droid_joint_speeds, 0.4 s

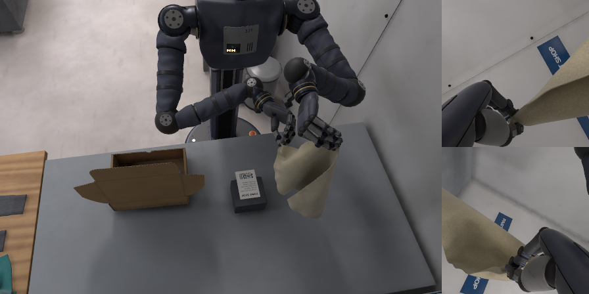R joints 58 13 -82 122 -23 -80 -6, 511 73 327, 96 -23 -13, 25 96 12, 0, tips 14 43 124, 21 48 125, 7 51 128, -13 47 122, -28 49 109. L joints 73 21 -49 111 2 -89 -29, 639 132 524, 76 64 -15, -65 76 -8, 0, tips 13 -40 124, 21 -48 125, 5 -50 125, -12 -47 121, -28 -49 110. Torso joints 799. Base. Camera 986 -214 1196, -49 9 -87, 14 99 3

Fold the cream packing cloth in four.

[0.21, 0.23, 0.25, 0.32, 0.82, 0.26, -0.07, 1.00, 0.000, 0.000, 0.000, 0.000, 0.000, 0.000, 0.000, 0.000, 0.000, 0.000, 0.000, 0.000, 0.000, 0.000, 0.000, -0.01, 0.14, 0.29, -0.04, 0.69, 0.16, -0.21, 1.00, 0.000, 0.000, 0.000, 0.000, 0.000, 0.000, 0.000, 0.000, 0.000, 0.000, 0.000, 0.000, 0.000, 0.000, 0.000, 0.000, 0.000, 0.000, 0.000]
